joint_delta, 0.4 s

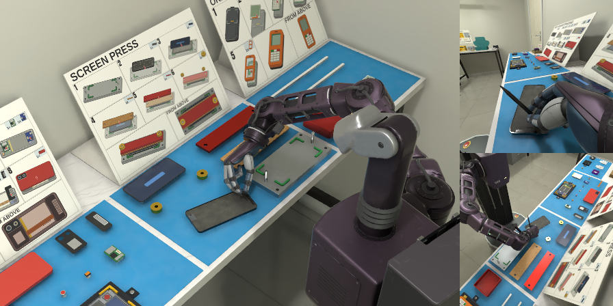R joints 95 32 -124 69 -9 65 127, 478 -59 35, -63 31 -71, 38 92 6, 2, tips 13 32 104, 21 47 105, 4 46 104, -8 34 49, -17 32 45. Torso joints 547. Base. Camera -378 609 1105, 60 -45 -66, -59 -81 0

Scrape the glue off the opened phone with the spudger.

R497492502489502502501498t502523490i497489495m500490495r500500500l501500500
